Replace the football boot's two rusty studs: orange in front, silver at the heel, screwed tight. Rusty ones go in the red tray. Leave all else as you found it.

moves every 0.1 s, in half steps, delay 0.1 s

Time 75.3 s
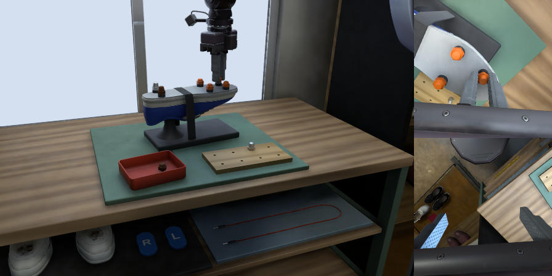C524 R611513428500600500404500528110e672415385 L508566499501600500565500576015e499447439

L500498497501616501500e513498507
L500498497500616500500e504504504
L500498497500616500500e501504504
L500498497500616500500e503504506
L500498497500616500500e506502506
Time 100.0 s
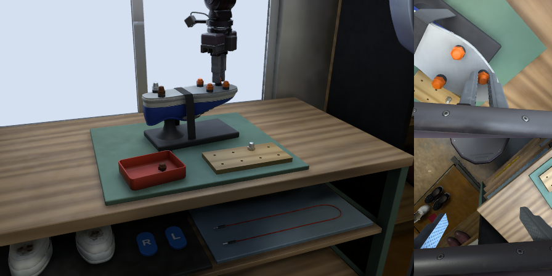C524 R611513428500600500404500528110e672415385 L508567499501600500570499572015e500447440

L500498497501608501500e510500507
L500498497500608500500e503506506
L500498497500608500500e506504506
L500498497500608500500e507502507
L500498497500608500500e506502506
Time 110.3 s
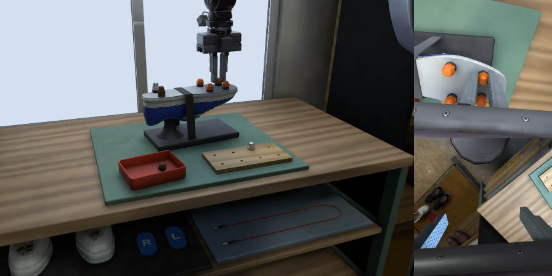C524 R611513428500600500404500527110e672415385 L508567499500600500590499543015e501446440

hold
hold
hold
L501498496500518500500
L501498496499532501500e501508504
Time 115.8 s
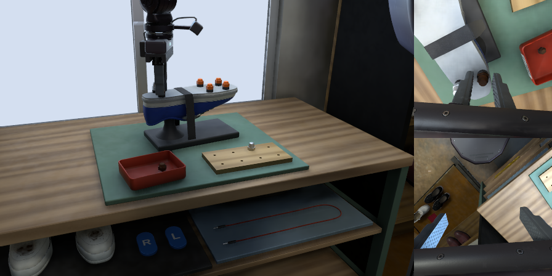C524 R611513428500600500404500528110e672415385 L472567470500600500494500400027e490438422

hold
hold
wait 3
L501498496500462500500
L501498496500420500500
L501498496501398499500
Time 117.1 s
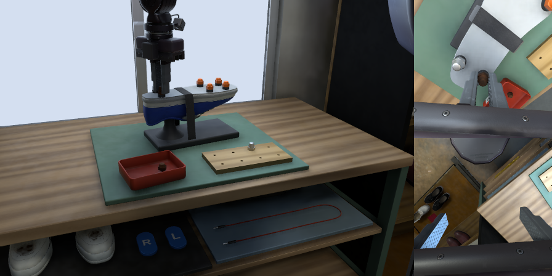C524 R611513428500600500404500528110e672415385 L472567471500600500594500465015e479447412

L501498496500384500500
L501498496500384500500
L501498496500384500500
L501498496500384500500
L501498496500384500500
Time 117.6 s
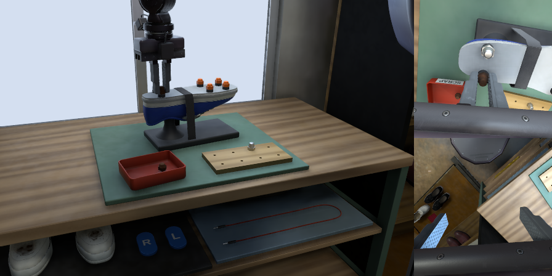C524 R611513428500600500404500527110e672415385 L472567471500600500572500569015e474455407

L501498496500384500500
L503498497500384500500
L503498497499382501500
L503498497500384500500
L503498497500384500500
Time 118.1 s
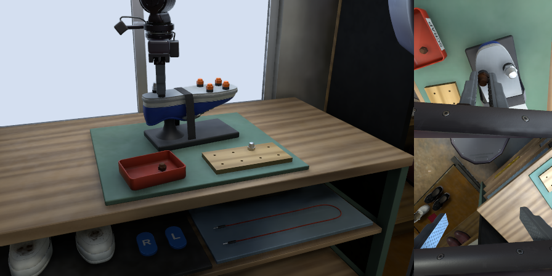C524 R611513428500600500404500527110e672415385 L472567470500600500469500595015e471461404

L503498497500384500500
L503498497500384500500
L503498497500384500500
L503498497500386500500
L503498497500394500500
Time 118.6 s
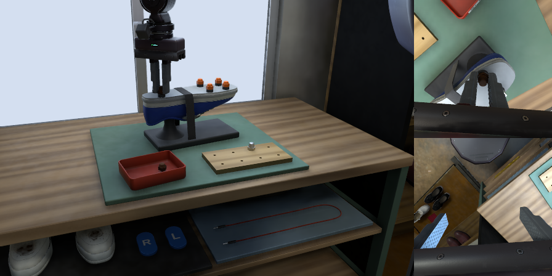C524 R611513428500600500404500527110e672415385 L472567470500600500403500526015e470464403

L503498497500410500511
L503498497500448500500
L503498497500482500500
hold
hold
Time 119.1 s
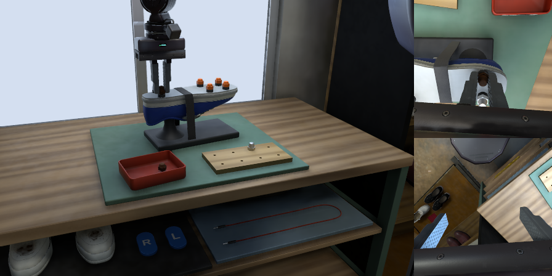C524 R611513428500600500404500528110e672415385 L473567470500600500408500462025e470466403

hold
L499498496500508500500
L499498496500542500500
L500498497500578500500
L503496497500602500500
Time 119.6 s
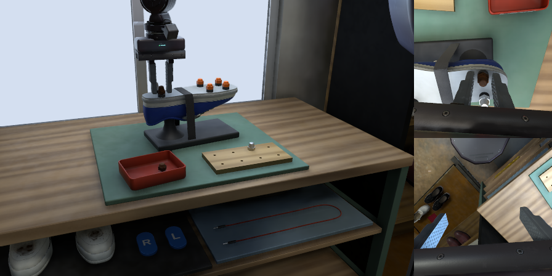C524 R611513428500600500404500528110e672415385 L472567470500600500403500475026e470465403

L503496497500612500500
L503498497500616500500
L501498499500616500500
L500498497500616500500
L500498497501616499500
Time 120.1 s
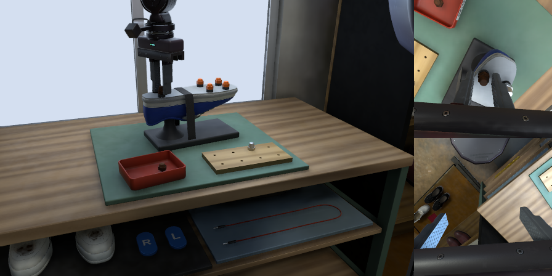C524 R611513428500600500404500527110e672415385 L473567470500600500430500572026e471463404

L501498496501616499500
L500496497500616500500
L501498496500616500500
L501498499501616501500
L500498497501616501500e514476517
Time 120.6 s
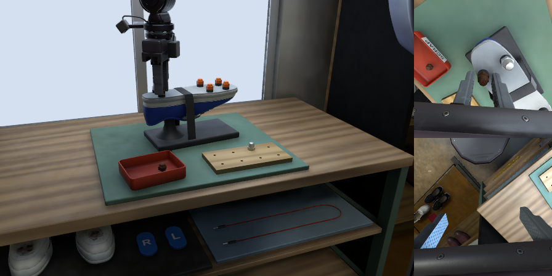C524 R611513428500600500404500527110e672415385 L472567470501600500534500594026e472458406

L501498496500616500500
L501496496500616500500
L501496499500616500500
L500498497500616500500
L503498497501616499500
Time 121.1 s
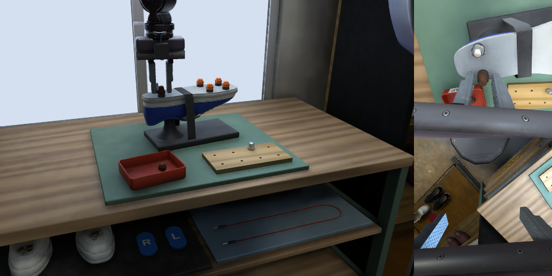C524 R611513428500600500404500528110e672415385 L472567470500600500600500500026e478449411

L501496499501616499500
L501498496500616500500
L501498496500616500500
L501496499500614500500
L500496497500608500500
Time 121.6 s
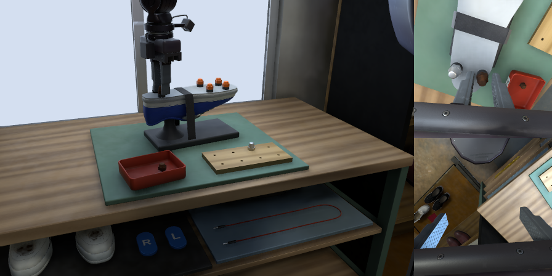C524 R611513428500600500404500528110e672415385 L473567470500600500553500415026e484442416

L501498496500594500474
L500498497500558500500
L500498497500524500500
hold
hold
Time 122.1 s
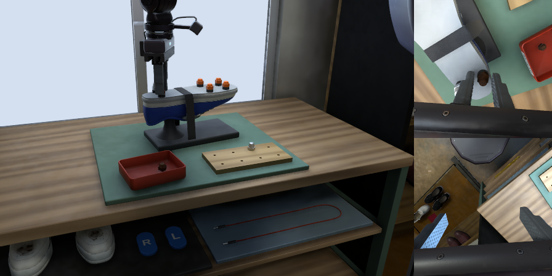C524 R611513428500600500404500528110e672415385 L472567470500600500486500401017e490438421

hold
hold
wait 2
L503498497500458500500
L503498497500414500500
L501498496503394500500
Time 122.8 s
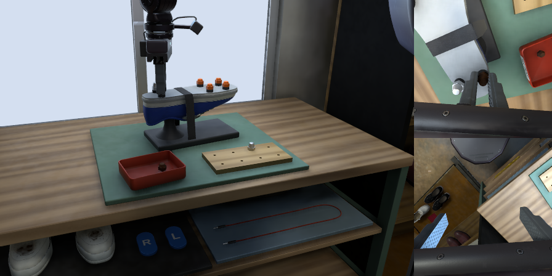C524 R611513428500600500404500527110e672415385 L472567470500600499509499400015e488439420

L501498496503386500500
L501498496500384500500
L503498497500384500500
L503498497500384500500
L503498497500384500500
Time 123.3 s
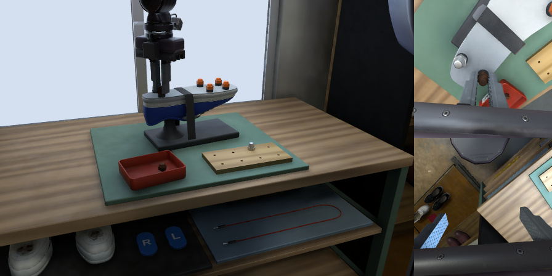C524 R611513428500600500404500527110e672415385 L472566470500600500596500472015e478448411

L501498496500384500500
L501498496500384500500
L501498496500384500500
L501498496500384500500
L503498497500384500500
